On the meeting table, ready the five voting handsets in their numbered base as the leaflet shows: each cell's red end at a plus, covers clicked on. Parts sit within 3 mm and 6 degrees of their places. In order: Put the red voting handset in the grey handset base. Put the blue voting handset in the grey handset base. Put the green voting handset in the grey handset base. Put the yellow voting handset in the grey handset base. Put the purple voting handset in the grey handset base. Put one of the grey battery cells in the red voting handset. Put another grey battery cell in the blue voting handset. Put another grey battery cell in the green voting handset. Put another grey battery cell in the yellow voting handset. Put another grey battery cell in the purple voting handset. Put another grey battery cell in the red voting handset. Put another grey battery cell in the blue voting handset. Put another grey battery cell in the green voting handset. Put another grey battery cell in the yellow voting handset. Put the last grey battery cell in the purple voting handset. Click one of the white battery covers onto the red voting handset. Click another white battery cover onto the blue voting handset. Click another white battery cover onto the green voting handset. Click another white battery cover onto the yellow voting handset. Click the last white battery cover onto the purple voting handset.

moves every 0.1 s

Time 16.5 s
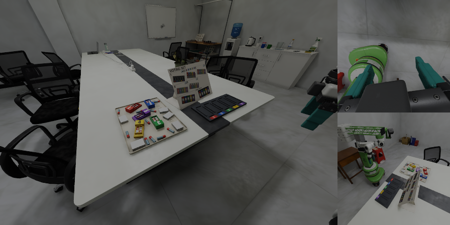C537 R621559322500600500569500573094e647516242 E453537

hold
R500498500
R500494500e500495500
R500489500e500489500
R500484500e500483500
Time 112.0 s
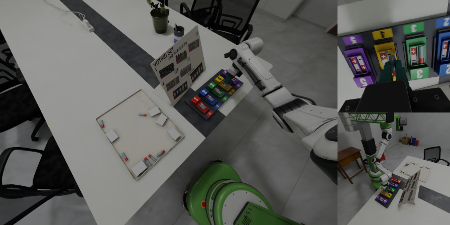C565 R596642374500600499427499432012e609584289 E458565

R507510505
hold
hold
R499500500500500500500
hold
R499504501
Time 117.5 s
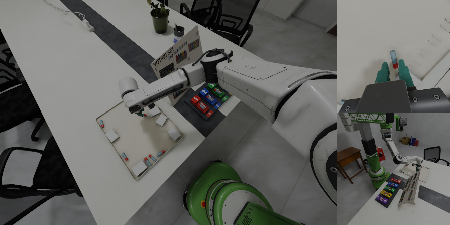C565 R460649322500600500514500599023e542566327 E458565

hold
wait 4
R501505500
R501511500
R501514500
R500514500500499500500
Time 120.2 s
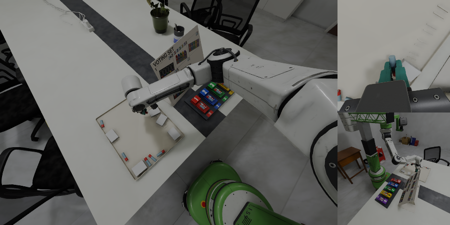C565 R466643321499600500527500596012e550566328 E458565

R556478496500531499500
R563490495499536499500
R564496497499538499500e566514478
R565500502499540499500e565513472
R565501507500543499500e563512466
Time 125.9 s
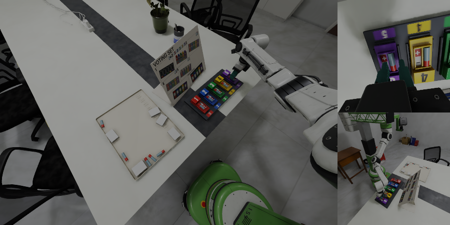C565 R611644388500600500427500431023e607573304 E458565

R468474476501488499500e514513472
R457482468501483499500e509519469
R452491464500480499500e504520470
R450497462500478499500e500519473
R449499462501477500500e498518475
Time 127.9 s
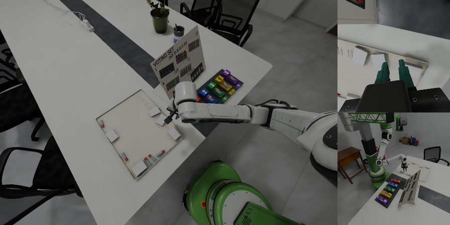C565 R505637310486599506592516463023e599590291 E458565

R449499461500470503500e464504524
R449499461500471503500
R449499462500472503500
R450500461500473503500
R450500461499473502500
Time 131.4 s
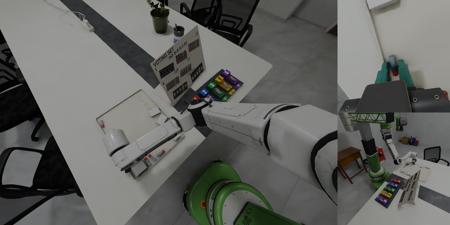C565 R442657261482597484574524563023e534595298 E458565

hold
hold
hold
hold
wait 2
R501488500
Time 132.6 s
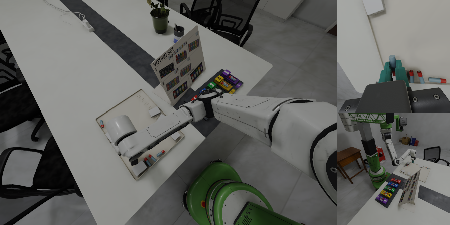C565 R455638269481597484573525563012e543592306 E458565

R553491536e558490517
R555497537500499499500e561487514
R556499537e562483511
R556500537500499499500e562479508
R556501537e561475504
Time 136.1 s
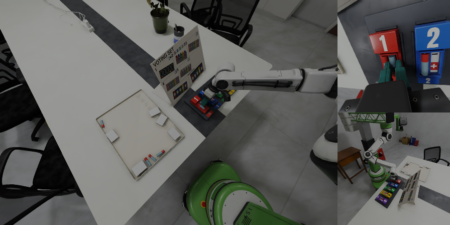C565 R555650336483597483571524566012e626553299 E458565

hold
hold
R500500500500500500512
hold
hold
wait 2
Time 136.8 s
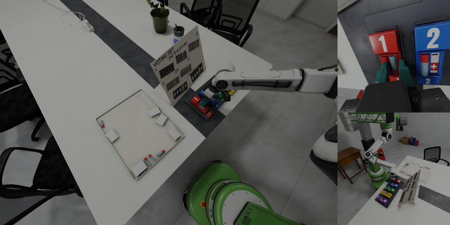C565 R555650336483597483571524566024e626553299 E458565

hold
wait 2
R498489499
R494478497
R478473492500501500500
R461475486500502500500
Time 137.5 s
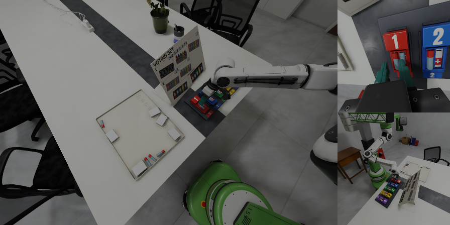C565 R548641334482597484571524566024e626551300 E458565

R448483482500502500500e482507519
R444490480499502501500
R442496479499503501500
R441499478500503500500
R440500479500503500500
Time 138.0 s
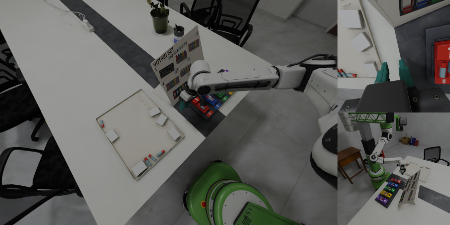C565 R521637324482597484574524562024e612559310 E458565

R440500480500503501500
R440500481500504501500e454522517
R440499483500504501500
R440499485500504501500
R439500486499504501500
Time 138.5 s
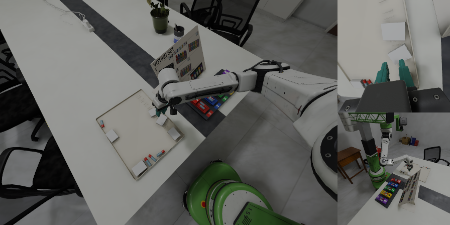C565 R486637314480597485578525557024e586571319 E458565

R438500488500504501500
R438500490500504501500e442508507
R438499492500503501500e441503506
R438499494500503501500e441501503
R438499495500504501500e441499499
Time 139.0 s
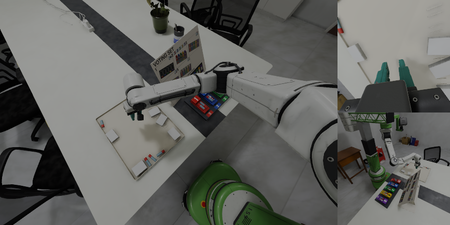C565 R453637309478597485582526551024e554575322 E458565

R438499497500504501500e441495496
R437499499500503501500e440491494
R437500499500503502500e440488491
R437501500501503502500
R438504500501503501500
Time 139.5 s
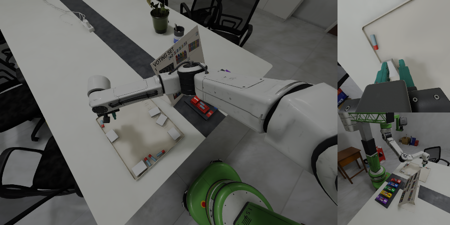C565 R419638308477596486585527546024e521571318 E458565

R443514500501503501500
R452522500
R471524501
R488520503
R498513504
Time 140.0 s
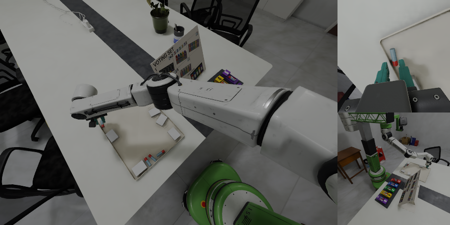C565 R403648308476596487586527544024e498568303 E458565

hold
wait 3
R500499500
hold
R500499501
hold
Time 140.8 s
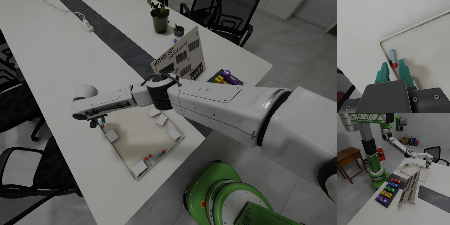C565 R402649308476596488585527544024e498568303 E458565

hold
hold
R499505499500500500497
R498509498499499500500
R498507498
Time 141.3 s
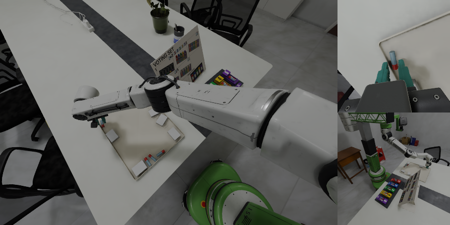C565 R402652308476596487585528545021e497568301 E458565

R499503500
R499506499
R497510498
R497511498
R498509498
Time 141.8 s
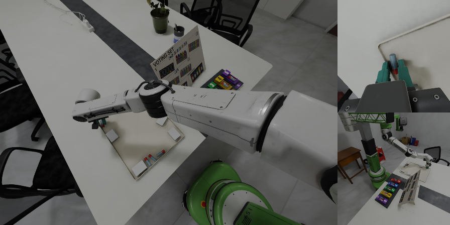C565 R401655307476596486585528545021e493568297 E458565

hold
R500501500
hold
R500500500500500500479
hold
R500499500
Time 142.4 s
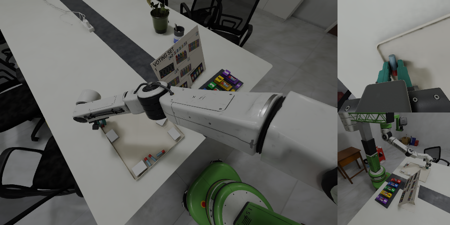C565 R401657307476596486585528545019e492569295 E458565

hold
hold
hold
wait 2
R500489500e506496512
R502478500e513496521
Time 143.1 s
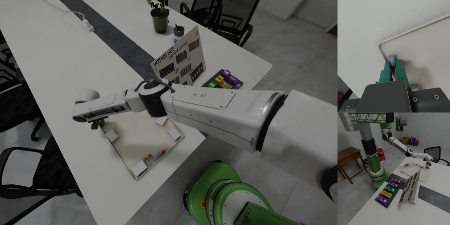C565 R401655307476596487585528545012e493568297 E458565

R512467500500499500500e527504527
R523460500500498500500e539508531
R538464502500498500500
R551475502500498499500
R559487502500498499500
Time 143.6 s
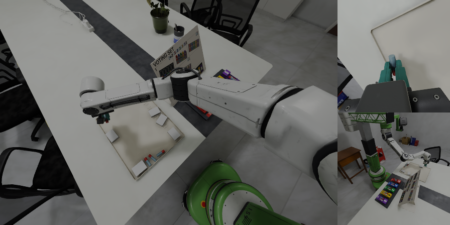C565 R416638308476596487584528547012e515573313 E458565

R562495501500497499500e561518515
R563500501499497499500e560516510
R563501501499497499500e560514505
R563501502500497499500e559512500
R563501502500497498500e559509497
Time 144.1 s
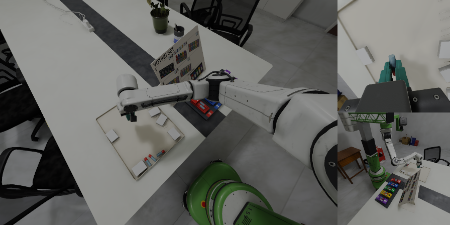C565 R452637309476596486581527551012e548581317 E458565

R563501504500497498500e558506496
R562501506499497499500e558502494
R562501509499496499500e558496493
R562501511500496499500e556491492
R562501513500497498500
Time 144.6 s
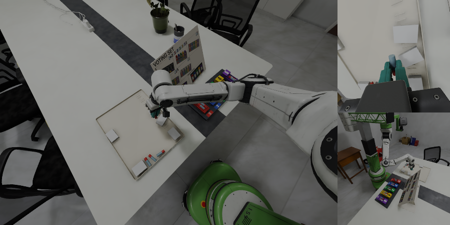C565 R481637313478596485579527556012e580581313 E458565

R561501515500497498500
R560501517500496499500
R560501519499496499500
R559501521500497499500
R558500523500497499500e541474487
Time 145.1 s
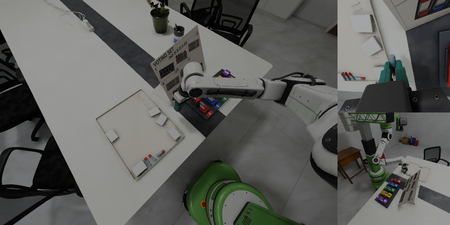C565 R516637323480597484575526560012e606572305 E458565

R557500525500497499500
R556500527500497499500
R555500528
R555499528500498499500
R555500528500498499500
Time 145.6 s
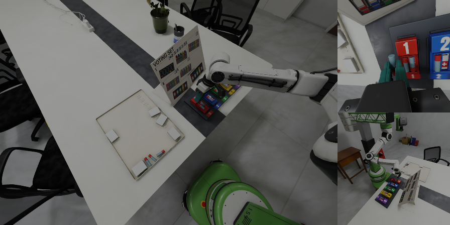C565 R546637338482597483573525564012e623560298 E458565

R555501528500498500500
R553504527500498500500
R548508525501498499500e508488497
R534513518
R519515509
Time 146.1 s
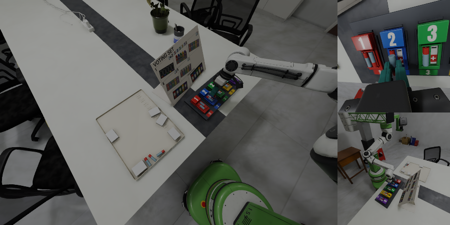C565 R568640349482597483571524566012e628554295 E458565

R507510503500500500500
R502504501
hold
hold
hold
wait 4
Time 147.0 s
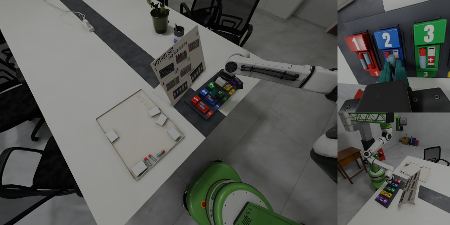C565 R570643350483597483571524566012e628555295 E458565

R499505499
R499510499
R499511500
R500510500
R500508500
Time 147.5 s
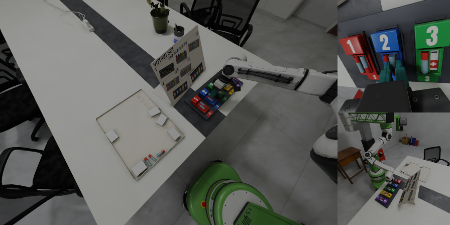C565 R570648350483597483571524566012e626558295 E458565

R500506500
hold
hold
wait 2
R500500500500500500512
hold
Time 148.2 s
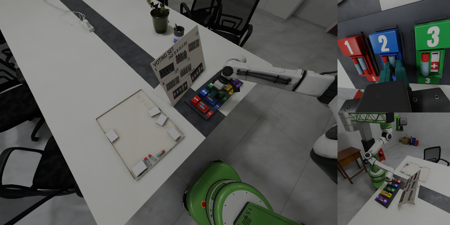C565 R570649350483597483571524566012e626559295 E458565

hold
hold
hold
hold
hold
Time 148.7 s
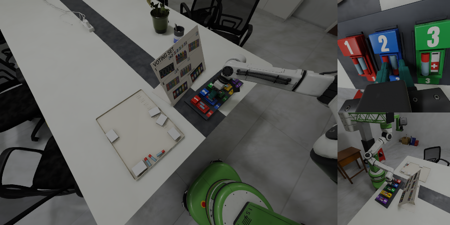C565 R570649350482597483571524566024e626559295 E458565

hold
hold
R499489499
R496478495500499500500
R484473483500494500500
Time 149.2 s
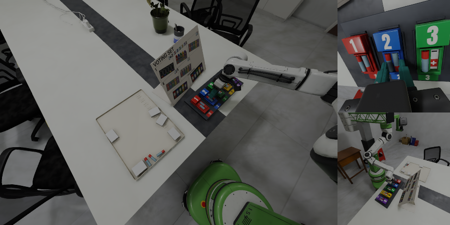C565 R569645349483597483571524566024e627557295 E458565

R470475469499489500500e505489501
R461482460499485500500e500493505
R458491456499482500500e494500509
R456497455499479501500e489505513
R456499455499477501500
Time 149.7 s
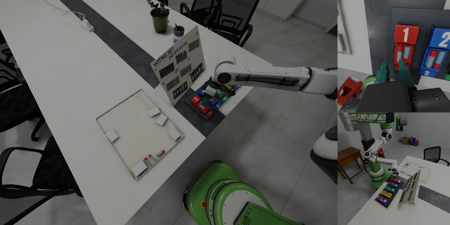C565 R550637329488597478549525584024e626555298 E458565

R456500455500476501500
R457500454500475500500
R457500454499475500500
R457500455499475500500
R456500455499474501500
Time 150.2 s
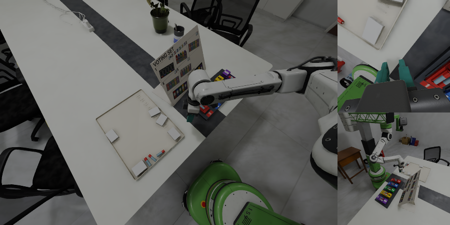C565 R526637305499597474507526596024e610561311 E458565

R457499455499474500500
R457499456499476500500
R456500456499477500500
R456502455499478500500
R458506456499480500500
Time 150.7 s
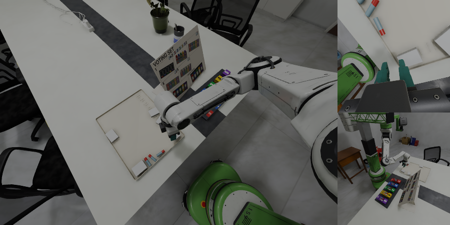C565 R503637281511596475464527589024e577570323 E458565

R461515460500483501500
R467523466500486501500
R479525479500491500500
R492522492
R498514499
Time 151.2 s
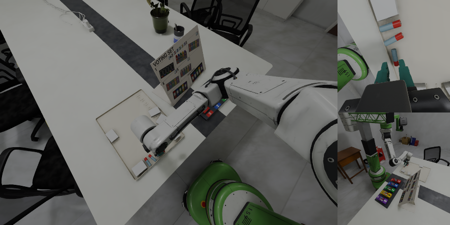C565 R489648267516596478446528579024e554579320 E458565

hold
hold
hold
hold
hold
R501499501
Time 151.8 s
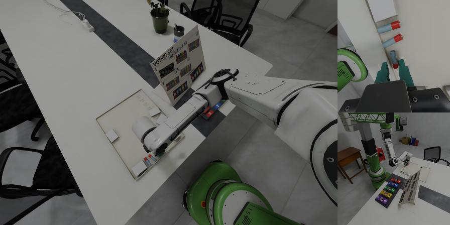C565 R489649267516596478446527580024e555579319 E458565

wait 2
R500500500
hold
R500501500500500500497
R501505499499499500500
R501509498
R501507498
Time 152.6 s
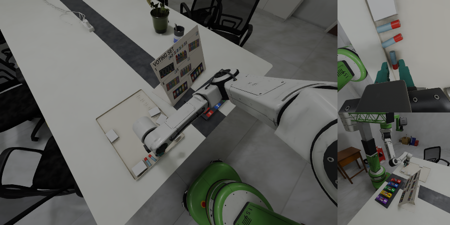C565 R489651267516596477445528579024e555580319 E458565

R501503499
R501505499
R501510498
R502512497
R502509497500499501500
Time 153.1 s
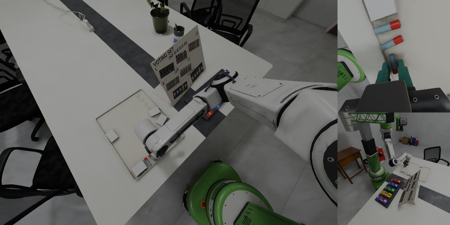C565 R490655266516596477445528579021e555581317 E458565

R501504498
hold
R500500500
R500500500500500500479
hold
hold
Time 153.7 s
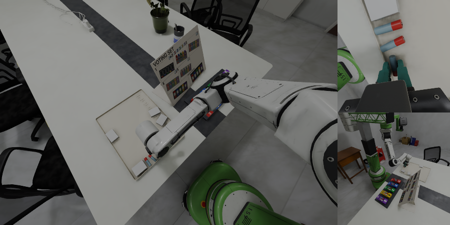C565 R490657265515596477444528578014e555582317 E458565

hold
hold
hold
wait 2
R501490500
R502478502500501500500
